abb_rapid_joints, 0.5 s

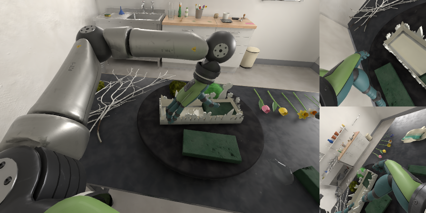R joints 52 50 -30 129 59 -68 120, 519 -108 330, 25 92 -29, 89 -34 -31, 94, tips 15 -8 124, 21 101 125, 4 102 125, -12 102 122, -28 101 104. L joints 106 42 -95 107 -67 106 11, 445 170 207, 11 -36 -93, 58 -73 35, 96, tips 15 33 110, 21 -126 111, 4 -126 112, -13 -127 108, -28 -116 93. Camera 114 52 556, 56 45 -69, 63 -78 0
T_ROB_R: MoveAbsJ [51.5,50.0,-29.5,128.9,59.1,-67.7,119.6], vmax, fine, tool0;
T_ROB_R: g_MoveTo 94.5;
T_ROB_R: Set_thumb [15.1,-8.0,123.8];
T_ROB_R: Set_index [21.0,101.1,125.1];
T_ROB_R: Set_middle [4.0,101.8,125.3];
T_ROB_R: Set_ring [-12.5,101.8,121.7];
T_ROB_R: Set_little [-28.2,101.4,103.9];
T_ROB_L: MoveAbsJ [105.5,42.1,-95.1,107.1,-67.1,106.2,11.1], vmax, fine, tool0;
T_ROB_L: g_MoveTo 96.0;
T_ROB_L: Set_thumb [15.1,32.9,109.9];
T_ROB_L: Set_index [21.0,-126.1,110.6];
T_ROB_L: Set_middle [3.9,-126.1,112.2];
T_ROB_L: Set_ring [-12.6,-127.0,108.1];
T_ROB_L: Set_little [-28.2,-116.0,93.3];

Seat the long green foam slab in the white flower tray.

T_ROB_R: MoveAbsJ [59.9,38.5,-44.2,124.2,53.4,-89.2,128.6], vmax, fine, tool0;
T_ROB_R: g_MoveTo 71.4;
T_ROB_R: Set_thumb [15.2,3.9,124.9];
T_ROB_R: Set_index [21.0,92.5,126.0];
T_ROB_R: Set_middle [4.0,92.8,125.3];
T_ROB_R: Set_ring [-12.5,94.3,121.7];
T_ROB_R: Set_little [-28.1,94.8,107.1];
T_ROB_L: MoveAbsJ [100.2,41.8,-102.6,108.7,-74.3,96.8,10.3], vmax, fine, tool0;
T_ROB_L: Set_thumb [15.2,19.1,119.3];
T_ROB_L: Set_index [21.0,-100.1,125.7];
T_ROB_L: Set_middle [3.9,-100.2,125.2];
T_ROB_L: Set_ring [-12.6,-101.5,121.6];
T_ROB_L: Set_little [-27.7,-95.3,106.7];
